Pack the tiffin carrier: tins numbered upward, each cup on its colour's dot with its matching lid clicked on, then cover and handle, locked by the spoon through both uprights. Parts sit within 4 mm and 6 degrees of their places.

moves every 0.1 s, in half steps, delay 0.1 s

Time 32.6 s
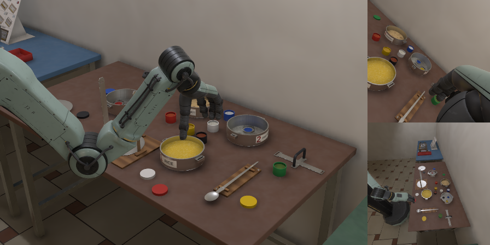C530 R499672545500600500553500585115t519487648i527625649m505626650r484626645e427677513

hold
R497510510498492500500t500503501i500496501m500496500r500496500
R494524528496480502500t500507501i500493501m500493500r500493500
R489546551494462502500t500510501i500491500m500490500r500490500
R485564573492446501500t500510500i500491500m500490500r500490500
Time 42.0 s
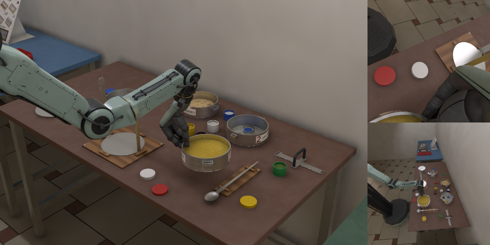C530 R491720597540590484421543544000t518549648i523567649m505567649r485560644e425669549

R510480493500538494500
R510478493500538494500
R510478495500536494500i503477490r499499500
R510480493500536496500
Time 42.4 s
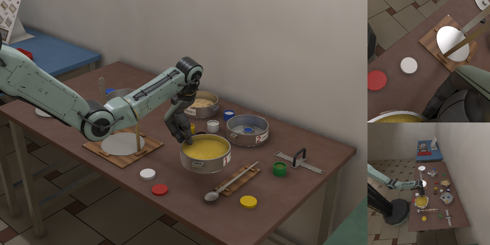C530 R493716595535590474438543566000t519549648i524567649m505567649r484559644e425670547

R512480493500536496500
R512478493500536494500r500502501
R510478493500536494500
R510478493500536496500
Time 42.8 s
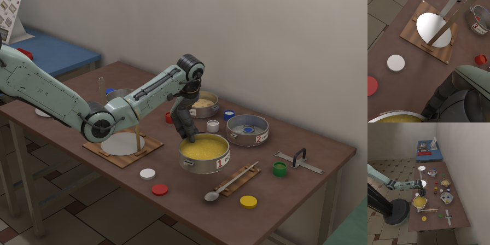C530 R495713593529590468457543580000t519549648i524567649m505567649r484560644e426670545

R512478493498536496500
R513478491498536496500
R513480491498538496500
R512480493498538496500t504533484r500499499
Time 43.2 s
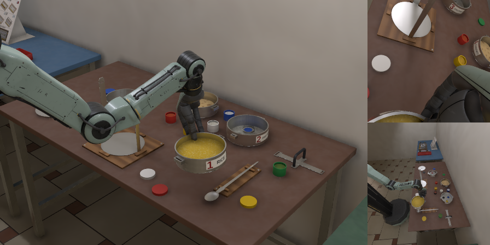C530 R498709591519590461486542590000t519549648i524567649m505567649r484561645e427670545

R510478493500536496500
R510476493500536496500
R511478491498536498500
R513478491498536498500r500499500
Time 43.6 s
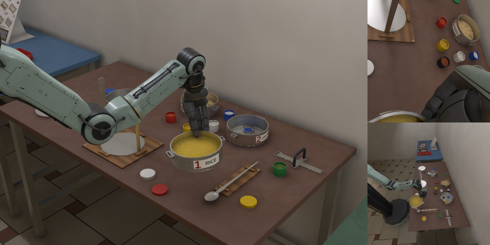C530 R500705589510591459509540591000t519549648i524567649m505567649r484560644e427670544

R513478491498536498500
R513478491496538500500
R513478491496538500500r500501500
R513478491496536500500
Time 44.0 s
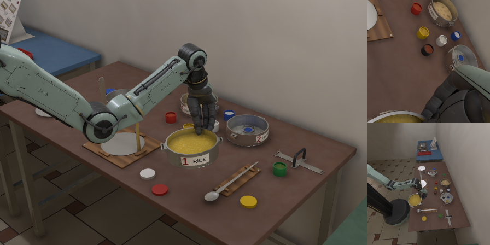C530 R503701586497591458538540583000t519549648i524567649m505567649r484559644e429669544

R513478491498536500500
R513476491498536500500r500499500
R513476491496536500500
R513476491496536500500
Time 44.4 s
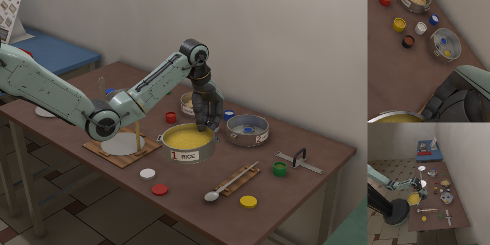C530 R506696584486591461560540569000t519549648i524567649m505567649r484559644e431667544

R511478491498534502500r500501500
R508482493498526502500
R506486496496518502500
R502492498r500499500
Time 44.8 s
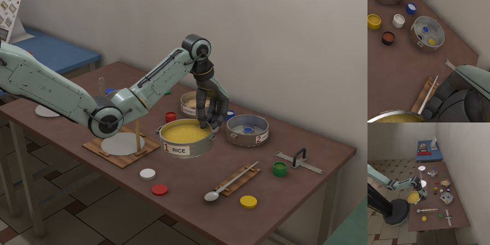C530 R507694583479591464572540557000t519549648i524567649m505567649r484560644e433665545

R500496500498502504500
hold
Rr500501500
hold
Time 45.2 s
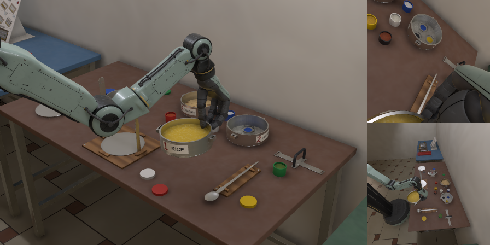C530 R507694583478591464572540557000t519549648i524567649m505567649r484559644e433665545

hold
R498494500i502476489r500499500
R496494500
R498496500498500504500
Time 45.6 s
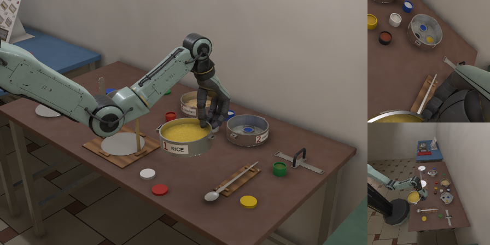C530 R507694583478591464572540557000t519549648i524567649m505567649r484559644e433665545

Rm501493497r500501500
hold
hold
R498492500t503532485r500499500
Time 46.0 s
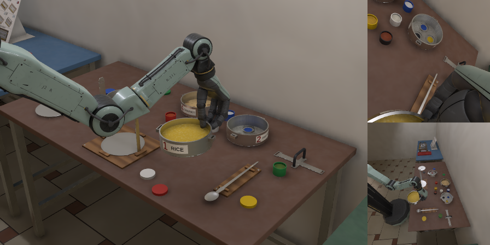C530 R507694583477590464571541557000t519549648i524567649m505567649r484560644e433664545

R498480500e500486500
R498466500e500470500
R500454500r500501500e502458500
R500448500e504456502
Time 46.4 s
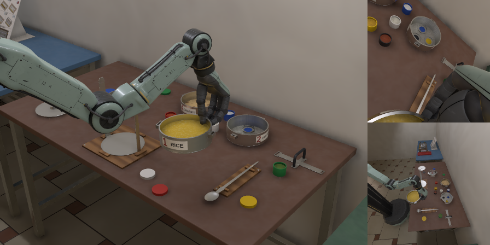C530 R507688583478591464571540557000t518549648i524567649m505567649r484559644e433659545

R498454500e504460500
R500464500r500499500e502462500
R500464500e502462500
R500462500e502462500
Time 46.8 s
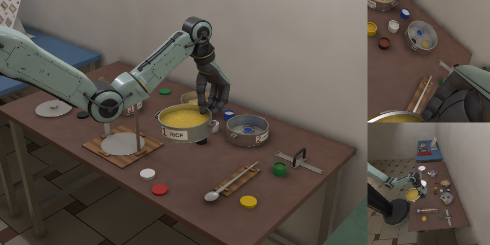C530 R507679583478591464571540557000t518549648i524567649m505567649r484559644e434652545

R500462500r500501500e500462500
R498462500e500462500
R498462500e500462500
R500460502i502475489r500499500e502462500
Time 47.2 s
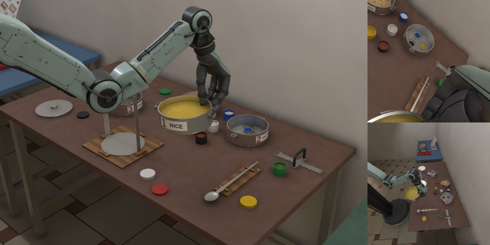C530 R507671583478591464571540557000t518549648i524567649m505567649r484560644e433644545

R500462502e502462500
R500466500i501477489e500464500
R500474500i498480491r500501500e498466498
Re496480498
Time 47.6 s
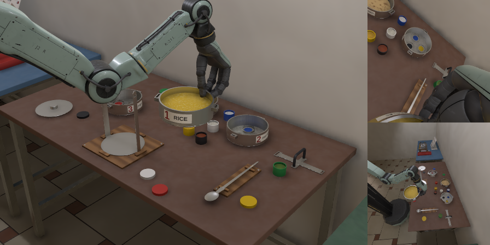C530 R507665583478591464571540557000t519549648i526566649m505567649r484559644e433637545

Ri500478490
Ri501477489r500499500
Ri500478490
Ri498481491
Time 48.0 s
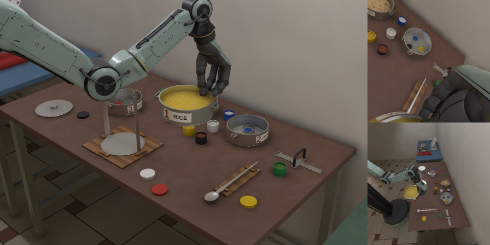C530 R507665583478591464571540557000t519549648i527566649m505567649r484560644e433636545

Ri499480491r501500500
Ri500478490r500501500 B500500505
B500500514
Rr500498499 B500500523
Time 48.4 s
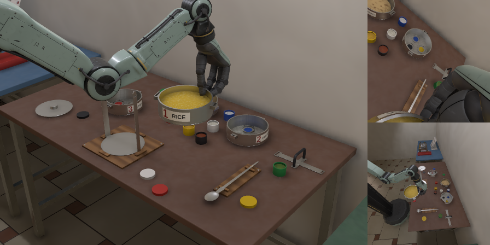C530 R506665586478591464570540559000t518549648i525567649m505567649r484560644e432636546

Ri501477490 B500500531
R496494504 B500500539
B500500546
Ri496483493 B500500552
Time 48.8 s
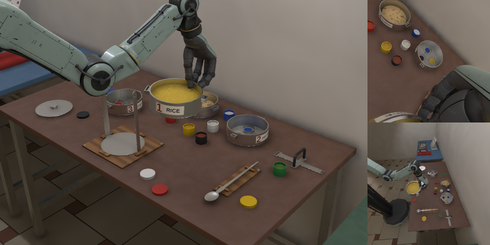C530 R494665602482591461563541566000t520548648i531565649m505567649r484560644e426636555

R498496500i495485493 B500500557
Ri496483492 B500500560
Rt503532485i498479491 B500500563
Ri499478490r500501500 B500500565
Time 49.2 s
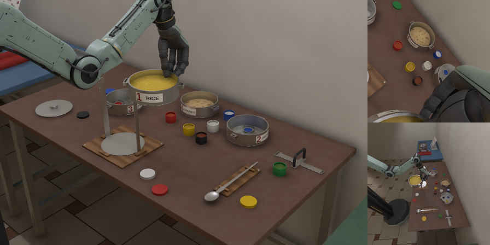C530 R468665628491590458548541578000t519549648i526567650m505567649r484559643e413636566

B500500565
Ri500477490r500500501 B500500563
B500500560
Ri498479491r500499500 B500500556
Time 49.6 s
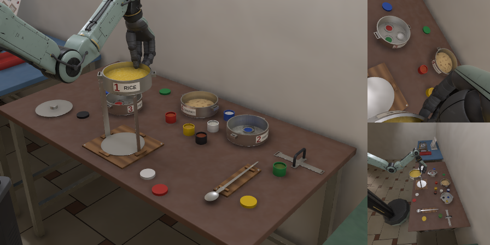C530 R443665645498590457534541585000t520548649i532565649m505567649r484560645e398636575

R500496498498500502500i495484493r500500499 B500500552
B500500546
R500496498498500502500i497481492r500499499 B500500539
Ri497480491r500498499 B500500531
